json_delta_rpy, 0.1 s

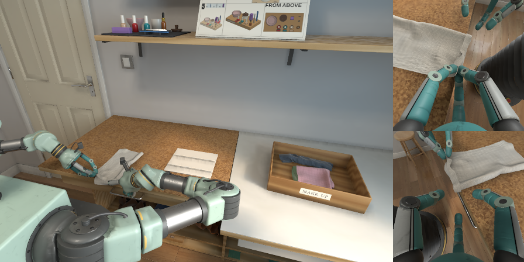R 437 -8 23, 31 76 -57, 69 -60 -41, 62, tips 0 -39 146, 34 19 147, -34 19 146. L 455 147 31, 15 -71 -69, -75 -54 38, 0, tips 0 6 148, 8 -6 150, -7 -3 148. Base. Camera -168 -502 666, 85 23 -47, 26 -97 1

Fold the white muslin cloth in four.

{"left": {"position": {"x": -0.8, "y": 0.0, "z": -1.3}, "rotation": {"roll": 0.9, "pitch": -2.4, "yaw": -1.5}, "grip": 0.06}}
